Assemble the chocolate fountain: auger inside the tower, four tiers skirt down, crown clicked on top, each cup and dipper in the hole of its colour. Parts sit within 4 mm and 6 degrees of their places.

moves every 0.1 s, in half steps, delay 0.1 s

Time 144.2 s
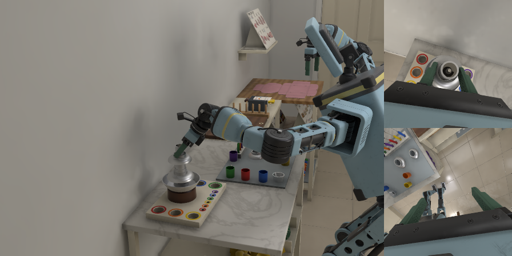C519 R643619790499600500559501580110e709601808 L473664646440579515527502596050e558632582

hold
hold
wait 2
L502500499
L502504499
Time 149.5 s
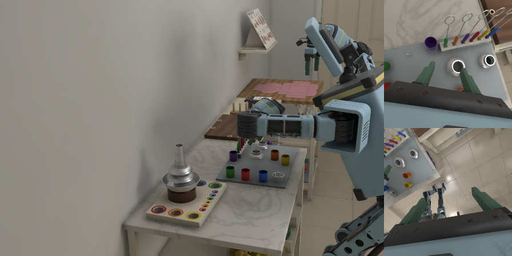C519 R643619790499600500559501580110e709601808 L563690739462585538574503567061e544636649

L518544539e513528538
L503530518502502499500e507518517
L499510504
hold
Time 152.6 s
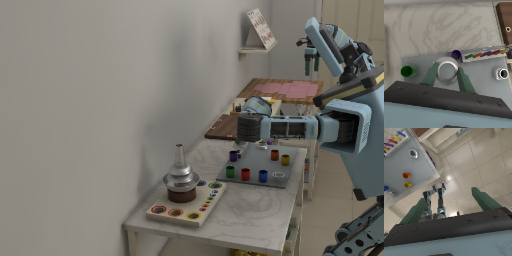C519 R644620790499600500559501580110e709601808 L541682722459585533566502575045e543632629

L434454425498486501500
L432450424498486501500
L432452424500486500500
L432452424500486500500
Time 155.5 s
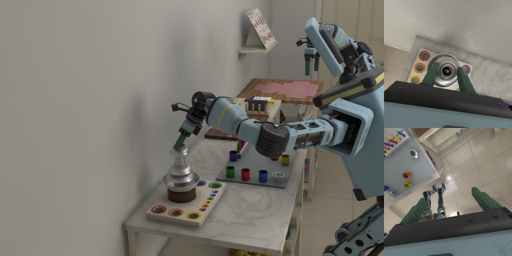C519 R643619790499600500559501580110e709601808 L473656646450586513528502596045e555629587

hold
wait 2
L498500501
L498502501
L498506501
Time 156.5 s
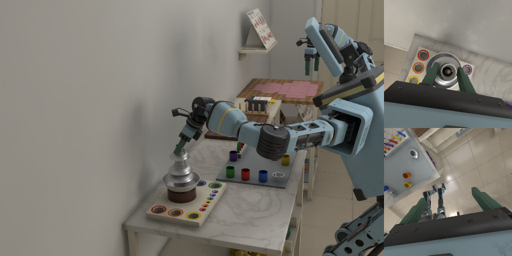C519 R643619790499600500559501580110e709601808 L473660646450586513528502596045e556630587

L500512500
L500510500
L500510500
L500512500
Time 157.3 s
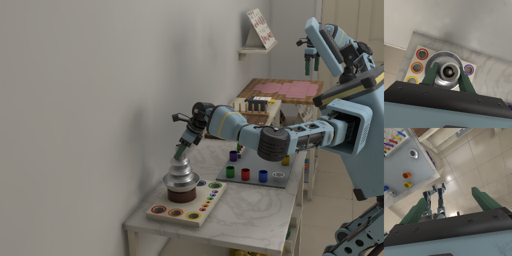C519 R643619790499600500559501580110e709601808 L473665646450586513528502596045e556631586

Re496502501 L500508500
hold
hold
L500500500
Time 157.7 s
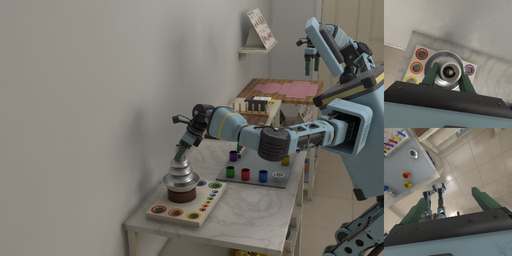C519 R644620790499600500559501580110e709602809 L473667646450585513528502596045e556631586

hold
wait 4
L500500500500500500514
L500500500500500500512
hold
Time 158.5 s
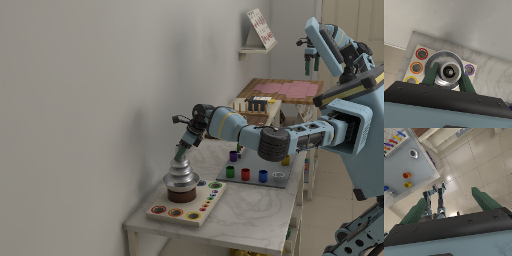C519 R643619790499600500559501580110e709601808 L473667646450586513528502596050e556631586

hold
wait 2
L529494492
L559488487
L576488495
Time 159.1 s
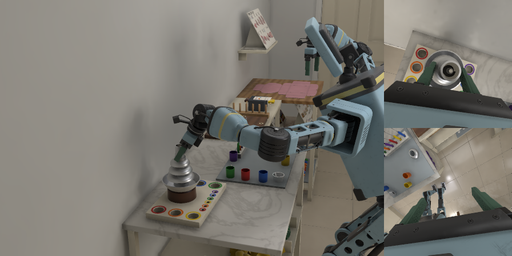C519 R643620790499600500559501580110e709601808 L475666645450586513528502596057e557631584

L580494516500502500500
L575506549500506500500
L568516576499508498500
L564520590499510498500
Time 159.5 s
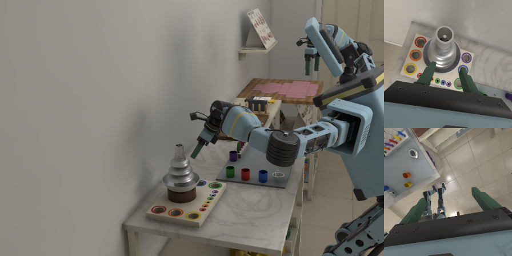C519 R644619790499600500559501580110e709601808 L492665649449585514530502596057e562632578

L564520590500508500500e473492535
L566520589500508500500e470490546
L564518590500508500500e468494549
L563520588500510500500e468498555
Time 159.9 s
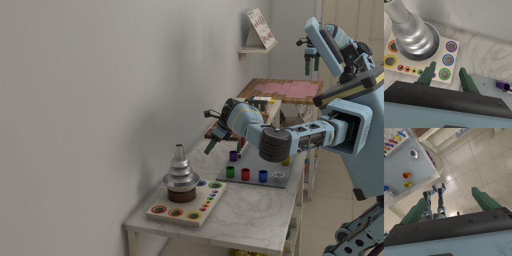C519 R643619790499600500559501580110e709601808 L506669669450585517535502593057e556631586

L563518588500510500500e467496566
L565518587499508498500
L563520588499508498500
L564520590500508500500
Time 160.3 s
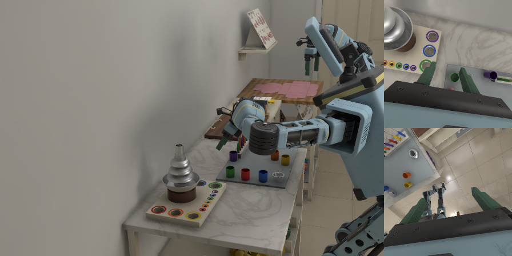C519 R643620790499600500559501580110e709601808 L520673688452585520541502591057e549631599

L563520588500508500500e476498588
L565518587500510500500e481500593
L566516589502510499500e488502593
L564518590502508499500e493502596
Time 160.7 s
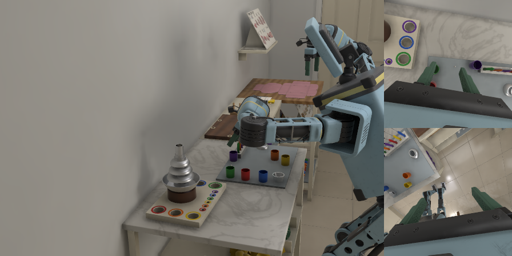C519 R643620790499600500559501580110e709602808 L534678707453585523547503588057e543631619

L564520590500508500500
L565522587500508500500
L563516588500508500500
L563518588500510500500e518506597
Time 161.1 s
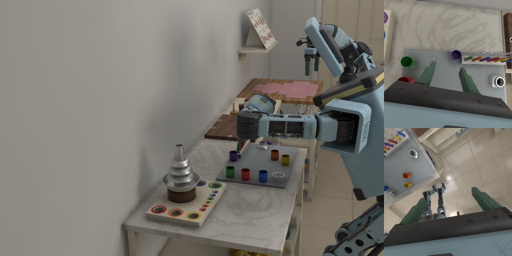C519 R643620790499600500559501580110e709601808 L548682727454585526552502585057e543633641

L564518590502510499500e527504598
L563518588502508499500e531510593
L566518589500508500500e538512593
L566520589500510500500e546514593
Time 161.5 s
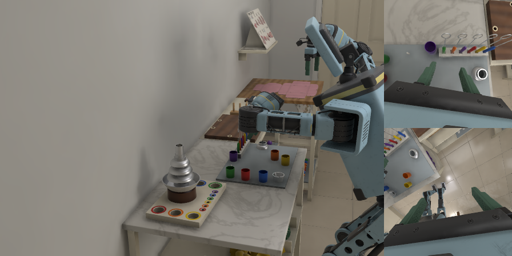C519 R643619790499600500559501580110e709601808 L560685744456585529557502582057e549634662

L563518588501510502500e549512584
L563520588502508501500e555514582
L557526581502508499500e554516572
L534536561
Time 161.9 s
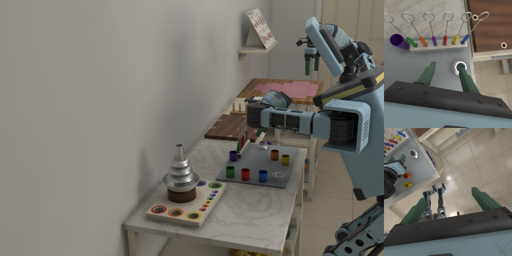C519 R643620790499600500559501580110e709601808 L576690766457585532563502578057e560637682

L513542538500504500500
L501530516
L499510504
hold
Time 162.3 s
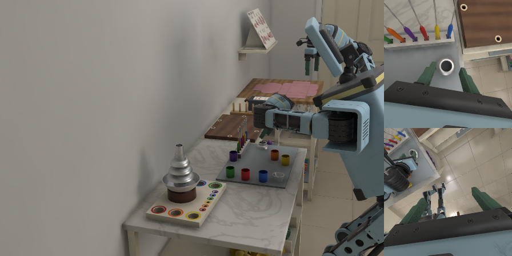C519 R643620790499600500559501580110e709601808 L580697775459585533565503576057e566642689

hold
L488522508
L479542512
L484548509502500499500
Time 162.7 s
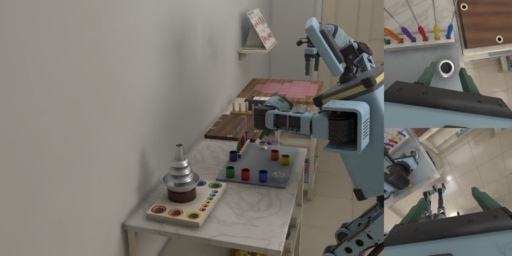C519 R644619790499600500559501580110e709601808 L579701776459585533565503576057e567643689

L495538504
L500524500
hold
hold
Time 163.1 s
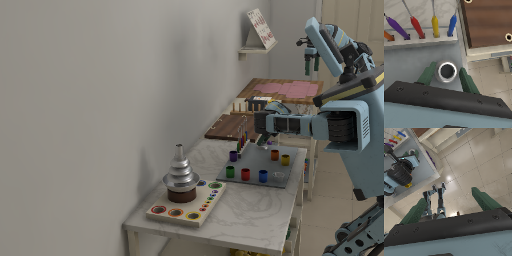C519 R643619790499600500559501580110e709601808 L577707777459585534565502576057e567648689

L500500500
L500500500500500500479
hold
hold
hold
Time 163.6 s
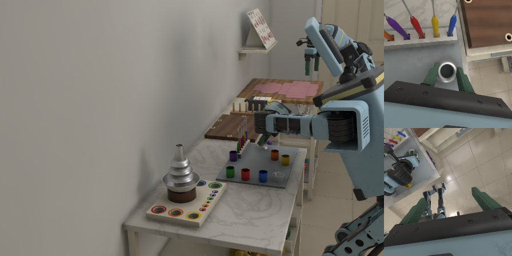C519 R643619790499600500559501580110e709601808 L577707777459585534565502576041e567648689

hold
L500500500500500500492
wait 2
L499472498e496478499
L493446492500498500500e488464493
L476438469500496500500e472462477
L461450445498494501500
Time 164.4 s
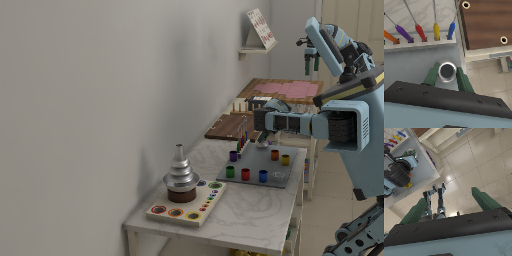C519 R643619790499600500559501580110e709601808 L577701776458585534565502576041e566644689

L448452428500494500500
L442458421500494500500
L441460417500492500500e450472421
L443462419498492499500e459470422
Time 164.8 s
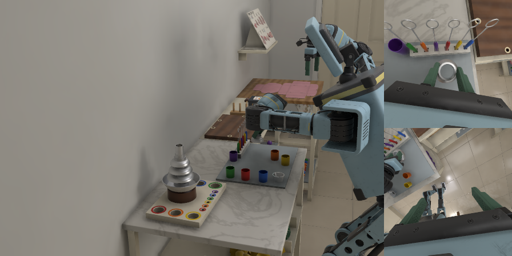C519 R643620790499600500559501580110e709601808 L567691762457584532562502579041e555638675

L441460419498492501500e461474416
L441460417500492500500e466478412
L440464417500492500500e472482412
L439458420500492500500e478478411
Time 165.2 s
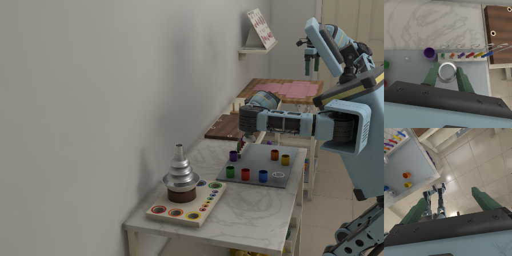C519 R643620790499600499559501580110e709602809 L554683744456585529557502582041e547633657

L440462417498492499500e485482413
L443460419498492501500e491478411
L443460419500492500500
L443464419500492500500
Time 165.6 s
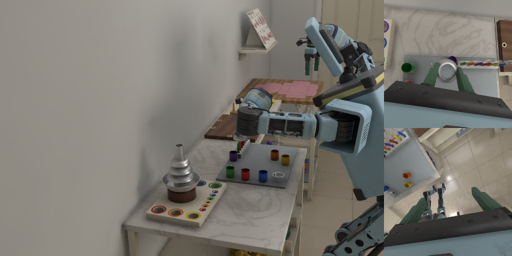C519 R643619790499600500559501580110e709601808 L541673726454585526552502585041e543628638

L441462419498492501500
L441458417498492501500
L441460419500492500500e513488423
L441460419500492500500e517488422
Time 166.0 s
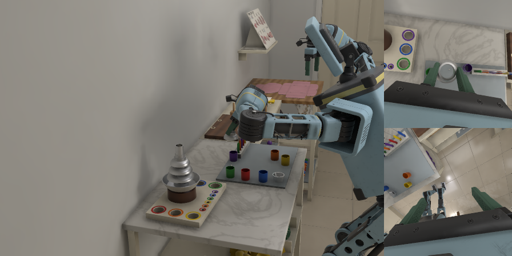C519 R643620790499600500559501580110e709601808 L528665708453585523547502588041e544627619

L441460417500492500500e519496430
L441458417500492500500e521496438
L441464419498492501500e521498444
L441460419500492500500e522496448
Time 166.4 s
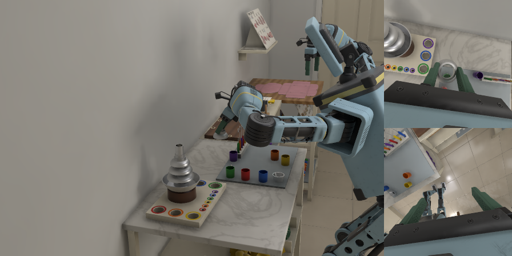C519 R643619790499600500559501580110e709601808 L516657690452585521542502591041e548625603

L441460419500492500500e522496454
L441460419500492500500
L437468420500492500500
L432470424501492502500
